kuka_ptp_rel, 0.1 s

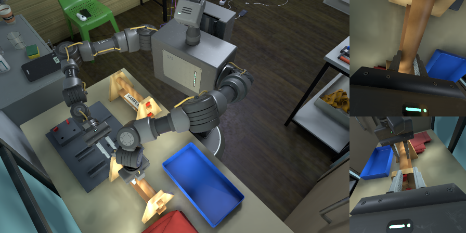R joints 93 34 -97 96 -17 17 -95, 606 -8 967, 17 91 -37, 98 -18 0, 28. L joints 120 5 -129 74 -63 39 -123, 613 132 920, 0 0 -100, -98 18 0, 32. Torso joints 595. Base. Camera 810 467 1880, -45 -34 -83, -60 80 0

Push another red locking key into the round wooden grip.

R: PTP_REL {A1 -0.06, A2 -0.31, A3 -0.36, A4 -0.26, A5 -0.33, A6 -0.19, A7 -0.40}
L: PTP_REL {A1 -0.12, A2 -0.06, A3 -0.14, A4 -0.28, A5 0.05, A6 0.09, A7 -0.18}
L: GRIP(22.9)
